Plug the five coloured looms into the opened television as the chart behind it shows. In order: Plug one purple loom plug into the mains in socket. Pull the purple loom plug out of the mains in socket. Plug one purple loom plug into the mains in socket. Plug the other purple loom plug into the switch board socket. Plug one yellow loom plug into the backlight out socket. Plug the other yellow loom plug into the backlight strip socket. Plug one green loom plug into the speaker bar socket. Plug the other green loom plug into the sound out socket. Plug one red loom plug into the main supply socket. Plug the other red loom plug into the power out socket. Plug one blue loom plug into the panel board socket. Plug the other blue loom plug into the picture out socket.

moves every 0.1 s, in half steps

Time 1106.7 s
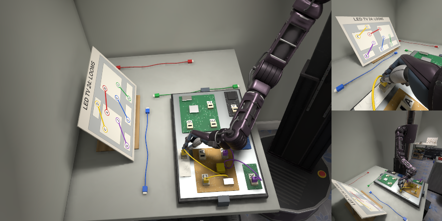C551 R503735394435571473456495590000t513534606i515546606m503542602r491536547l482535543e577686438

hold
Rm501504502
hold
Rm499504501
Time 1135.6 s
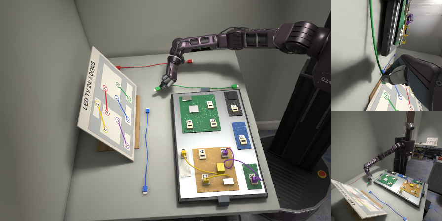C551 R479748489425561472535500406000t514536605i514546606m504546581r492535547l482535543e566705513

hold
Rm501497501
hold
Rm500496501
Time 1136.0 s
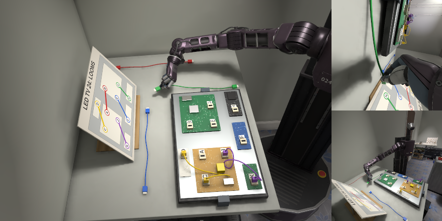C551 R479748489425561472535500406000t514536605i514546606m504545583r492535547l482535543e566705513

hold
Rm500498501
Rm500499502
hold
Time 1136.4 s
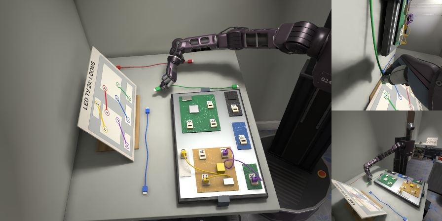C551 R479748489425561472535500406000t514536605i514546606m504542584r492535547l482535543e566705513

Rm500500502
Rm500501502
Rm500501502
Rm500501502
Rm500500502
Rm500500502
Rm500500502
Rm500496500
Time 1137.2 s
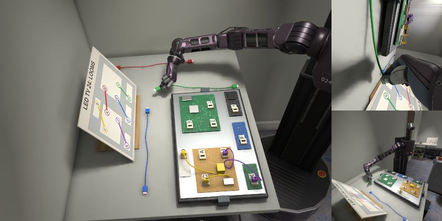C551 R479748489425561472535500406000t514536605i514546606m504543589r492535547l482535543e566705513

Rm500496500
Rm500497501
hold
Rm500500502
Rm500501502
Rm500501502
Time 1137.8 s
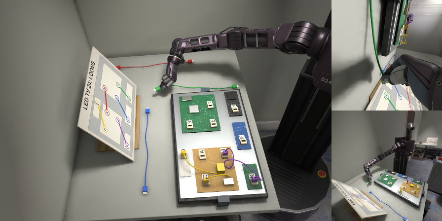C551 R479748489425561472535500406000t514536605i514546606m504540592r492535547l482535543e566705513

Rm500501502
Rm500501502
Rm500501502
Rm500501502
Rm500501502
Rm500501502
Rm500498501
Rm500498501
Rm500499501
Rm500500502
Rm500501502
Rm500501502
Rm500502502
hold
Rm500502502
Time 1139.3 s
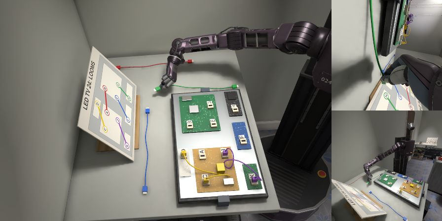C551 R479748489425561472535500406000t514536605i514546606m504543600r492535547l482535543e566705513

Rm500501502
hold
Rm500501502
Rm500502502
hold
R501496496m500502502
R501490496m499502502e495492494
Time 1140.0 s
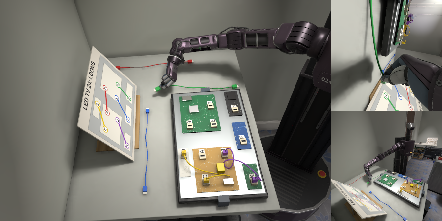C551 R479748489425561472535500406000t514536605i514546606m504545603r492535547l482535543e566705513

R502480499e495482494
R502470499m499502502e495470496
R503460497m499503502e494462498
R501452496m499504502e496454499
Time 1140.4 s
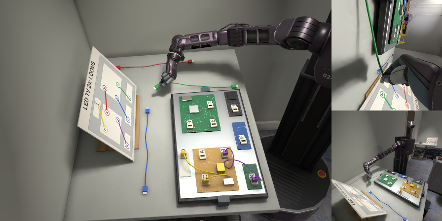C551 R479742489425561472535500406000t514536605i514546606m503546605r492535547l482535543e566700513

R502444499m500505502e498450501
R502440499m501505502e497448503
R503446497500498500500m501504502e496450499
R501450496m501500500e494452498
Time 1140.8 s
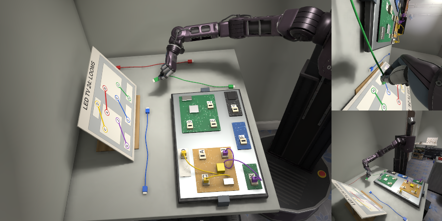C551 R480731489426561472535500406000t514536605i514546606m503551607r492535547l482535543e566689514

R501456496m501496499e497456497
R502460499m501493497e497460497
R502460499m500493497e497460497
R503460497e497460497
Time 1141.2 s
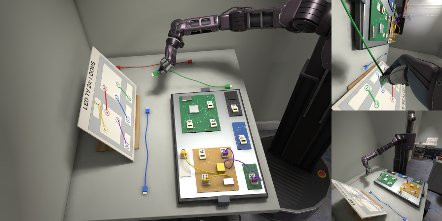C551 R480722489426561472536500407000t514536605i515546606m504549606r492535547l482535543e566681513

R501456496e497458497
R501456496e497458497
R501458498e497458497
R502460499e497460497
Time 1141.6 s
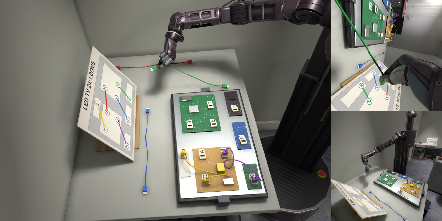C551 R479714489426561472536500407000t514536605i515546606m504547606r492535547l482535543e566672513

R502460499e497458497
R503458497e499458498
R501456496e499458498
R501458496e497460497
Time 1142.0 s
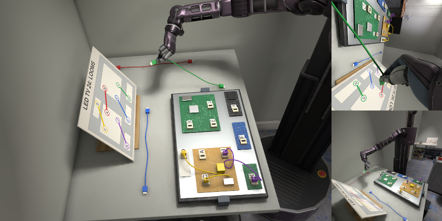C551 R479705489426561472536500407000t514536605i515546606m504547606r492535547l482535543e566664514

R503460497e497460497
R503458497e497458497
R502454499e497456497
R501456498e497456497
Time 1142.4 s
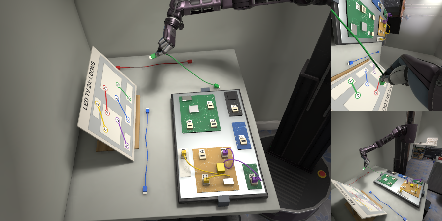C551 R479695489426561472536500407000t514536605i515546606m504547606r492535547l482535543e566653513

R501458496e497458497
R503462497e497460497
R503466497e496462493
R502476499e494470492
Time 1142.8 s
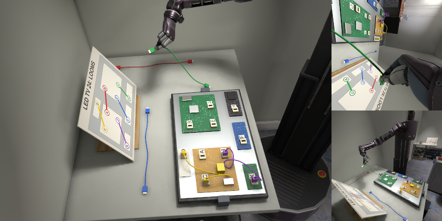C551 R479689489426561472536500407000t514536605i515546606m504547605r492535547l482535543e566647513

R501486496e495482494
Re497494497
hold
hold
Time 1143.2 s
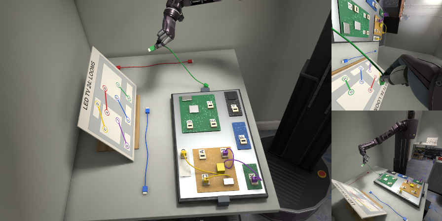C551 R479688488426561472536500407000t514536605i515546606m504547605r492535547l482535543e566645513

hold
hold
R502498499
hold
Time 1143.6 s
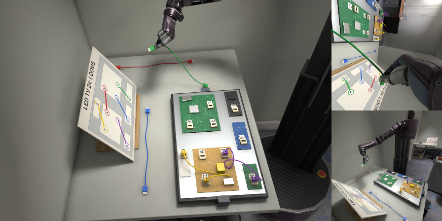C551 R479687489426561472536500407000t514536605i515546606m504547605r492535547l482535543e566645513

hold
hold
hold
hold
hold
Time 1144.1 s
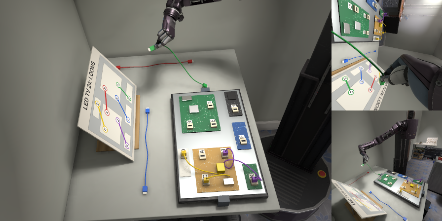C551 R479687489426561472536500407000t514536605i515546606m504547605r492535547l482535543e566645513

hold
hold
hold
hold
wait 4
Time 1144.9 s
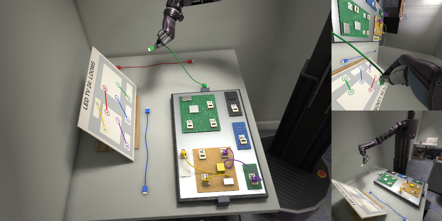C551 R479687489426561472536500407000t514536605i515546606m504547605r492535547l482535543e566645513

hold
hold
hold
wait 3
R508498500502504499500
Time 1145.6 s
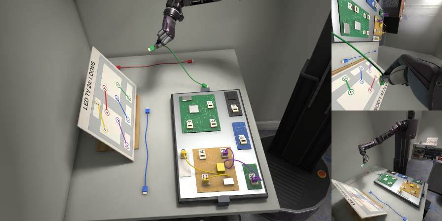C551 R479687489426561472536500407000t514536605i515546606m504547605r492535547l482535543e566645513

R517496505503506497500
R532494512506506495500
R545492518509504492500
R560492529513504485500
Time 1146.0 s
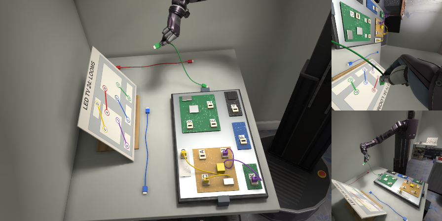C551 R486687492428565478532503405000t514536605i515546606m504547605r492535547l482535543e572644518

R573494535517502478500
R581498537523500473500e547472539
R585504538526496470500e543474532
R581510537526494470500e532472526
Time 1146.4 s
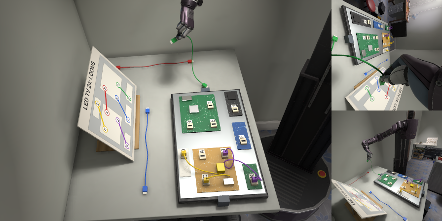C551 R503687501442580489534513407000t514536605i515546606m504547605r492535547l482535543e583638527

R572514530523494472500e521470521
R561514525518496474500
R549512519513496477500
R530510511509496484500
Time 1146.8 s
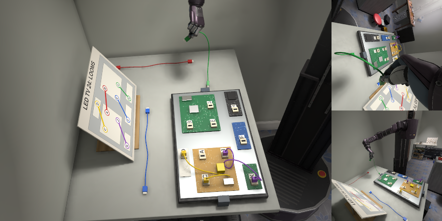C551 R516690507456590498540517410000t514536605i515546606m504547605r492535547l482535543e587632531

R517506505505496489500
hold
R502498499501498498500
hold
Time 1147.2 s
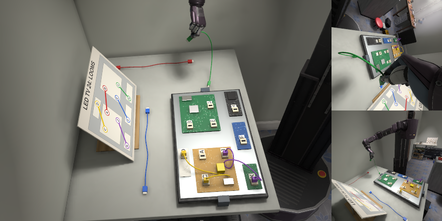C551 R517691508459591499542517411000t514536605i515546606m504547605r492535547l482535543e587631531

hold
R501500496
hold
hold
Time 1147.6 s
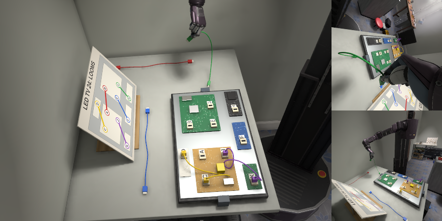C551 R517691508459591499542517411000t514536605i515546606m504547605r492535547l482535543e587631531

hold
hold
hold
hold
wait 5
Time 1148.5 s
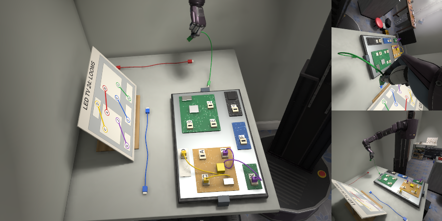C551 R517691508459591499542517411000t514536605i515546606m504547605r492535547l482535543e587631531

hold
hold
hold
hold
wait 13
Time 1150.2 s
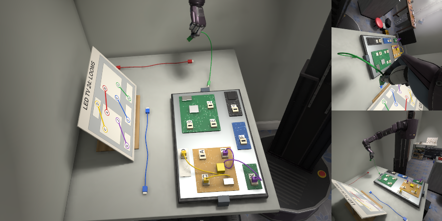C551 R517691508459591499542517411000t514536605i515546606m504547605r492535547l482535543e587631531

hold
hold
hold
hold
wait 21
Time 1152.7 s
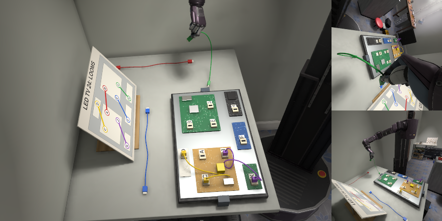C551 R517691508459591499542517411000t514536605i515546606m504547605r492535547l482535543e587631531

hold
hold
hold
hold
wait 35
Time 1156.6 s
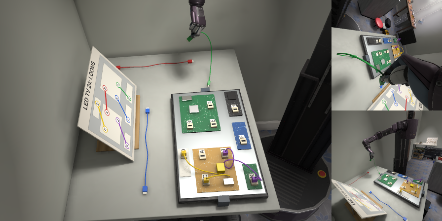C551 R517691508459591499542517411000t514536605i515546606m504547605r492535547l482535543e587631531

hold
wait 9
Rm500494498
hold
hold
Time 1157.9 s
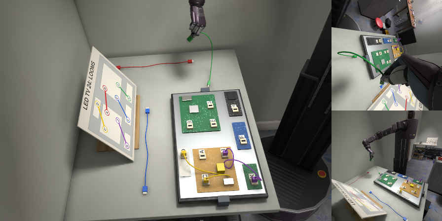C551 R517691508459591499542517411000t514536605i514546606m504542604r492535547l482535543e587631531

Rm500501500
Rm500503501
Rm500504501
Rm500505502
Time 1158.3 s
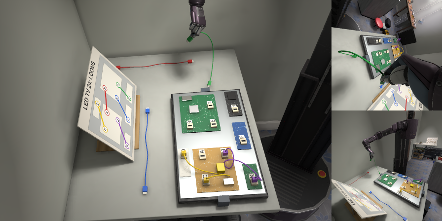C551 R517691508459591499542517411000t514536605i514546606m504544604r492535547l482535543e587631531

Rm500506503
hold
hold
Rm499500501
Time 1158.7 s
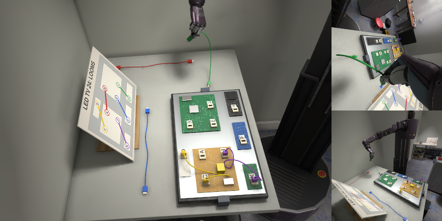C551 R517691508459591499542517411000t514536605i514546606m503549607r492535547l482535543e587631531

Rm499496498
Rm500495498
Rm501495497
Rm501494497
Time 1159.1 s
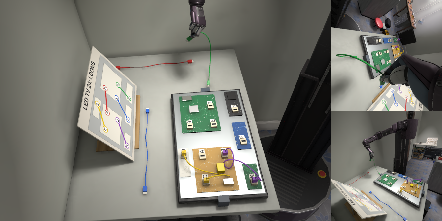C551 R517691508459591499542517411000t514536605i514546606m503547606r492535547l482535543e587631531

Rm501494497
Rm501494497
Rm501499499
Rm500503501
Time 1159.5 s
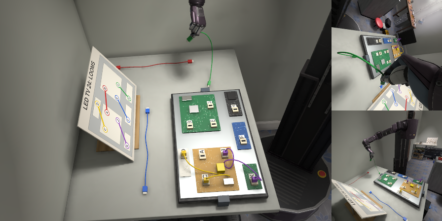C551 R517691508459591499542517411000t514536605i514546606m504542603r492535547l482535543e587631531

R501494496m499504502
R499488496499502502500
R499478496497504503500
R498464493494506505500m500503502
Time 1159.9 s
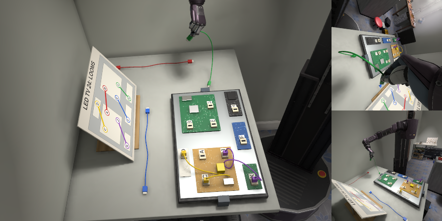C551 R517689508458591498540517410000t514536605i514546606m503545605r492535547l482535543e587631532

R496454493494506507500m500503502
R496448493493508508500m500504502e513502504
R496456493494508507500e512506502
R498470493m500502501e506504500
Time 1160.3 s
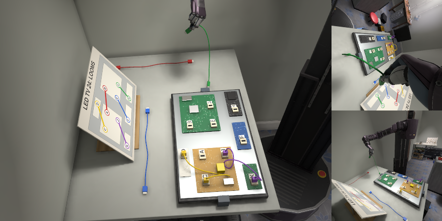C551 R516679507454589497535514407000t514536605i514546606m503548606r492535547l482535543e591630533

R499484496498502501500m500499499
R499492496m500496498
hold
hold
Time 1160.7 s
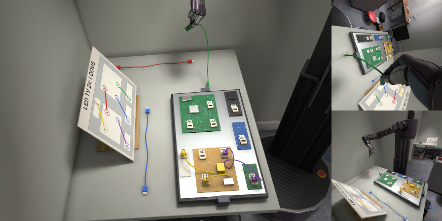C551 R515677507453588496534513407000t514536605i514546606m503547606r492535547l482535543e591630533

hold
Rm501498499
hold
hold
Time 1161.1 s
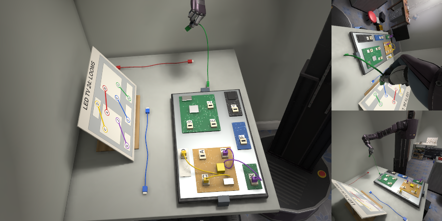C551 R515677507453588496534513407000t514536605i514546606m503547606r492535547l482535543e591630533

hold
hold
hold
hold
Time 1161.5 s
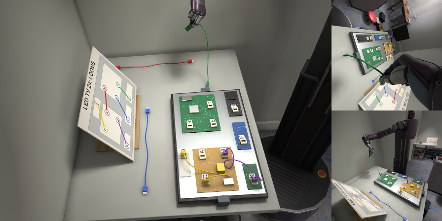C551 R515677507453588496534513407000t514536605i515546606m504548606r492535547l482535543e591630533

hold
hold
hold
hold
